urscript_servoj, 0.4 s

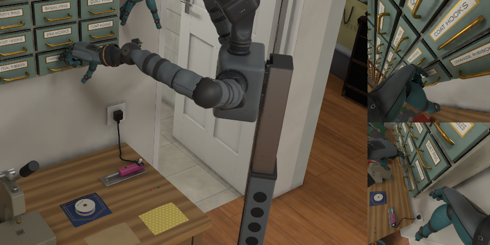R joints 150 5 -94 69 -68 97 -115, 379 50 594, 0 0 -100, 100 0 0, 96, tips 15 -12 123, 21 106 124, 4 106 125, -13 107 122, -28 104 102. L joints -19 116 35 106 83 -28 37, 541 257 504, 57 -13 -81, -79 18 -59, 54, tips 15 0 125, 15 -94 126, 6 -44 74, -10 -40 66, -21 -39 60. Torso joints 789. Camera 58 1615 1174, 8 -86 -51, -99 -14 7
servoj([2.6251, 0.0872, -1.6321, 1.2065, -1.1806, 1.6902, -2.0113]) # right
rq_move(0) # right
set_thumb([0.015, -0.012, 0.123]) # right
set_index([0.021, 0.106, 0.124]) # right
set_middle([0.004, 0.106, 0.125]) # right
set_ring([-0.013, 0.107, 0.122]) # right
set_little([-0.028, 0.104, 0.102]) # right
servoj([-0.3323, 2.0289, 0.6181, 1.8429, 1.4428, -0.4921, 0.6413]) # left
rq_move(111) # left
set_thumb([0.015, 0.000, 0.125]) # left
set_index([0.015, -0.094, 0.126]) # left
set_middle([0.006, -0.044, 0.074]) # left
set_ring([-0.010, -0.040, 0.066]) # left
set_little([-0.021, -0.039, 0.060]) # left
set_torso([0.789])

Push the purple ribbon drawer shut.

servoj([2.6223, 0.0894, -1.6335, 1.2058, -1.1819, 1.6887, -2.0143]) # right
servoj([-0.3622, 2.0649, 0.6264, 1.8240, 1.4274, -0.4699, 0.6746]) # left
rq_move(107) # left
set_thumb([0.015, 0.001, 0.124]) # left
set_index([0.015, -0.097, 0.125]) # left
set_little([-0.021, -0.039, 0.059]) # left
